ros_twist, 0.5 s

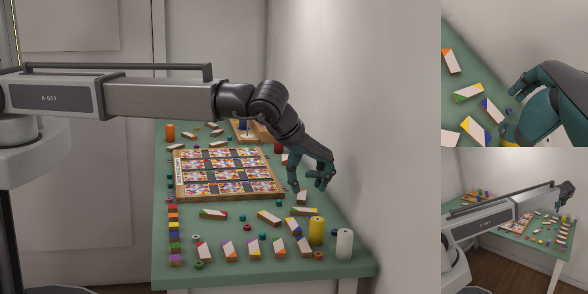R 836 -142 107, 0 0 -100, 87 49 0, 42, tips 15 19 122, 24 76 123, 6 76 123, -9 32 78, -18 32 70. Base. Camera 814 -1173 557, -16 93 -34, 99 17 0

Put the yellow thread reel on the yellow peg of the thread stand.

twist: {linear: {x: 0.038, y: -0.111, z: -0.029}, angular: {x: -0.01, y: 0.00, z: 0.00}}
gripper: {position: 0.042}
thumb: {thumb_x: 0.000, thumb_y: 0.000, thumb_z: 0.000}
index: {index_x: 0.000, index_y: 0.000, index_z: 0.000}
middle: {middle_x: 0.000, middle_y: 0.000, middle_z: 0.000}
ring: {ring_x: 0.000, ring_y: 0.000, ring_z: 0.000}
little: {little_x: 0.000, little_y: 0.000, little_z: 0.000}
cmd_vel: {linear: {x: 0.000, y: 0.000}, angular: {z: 0.000}}
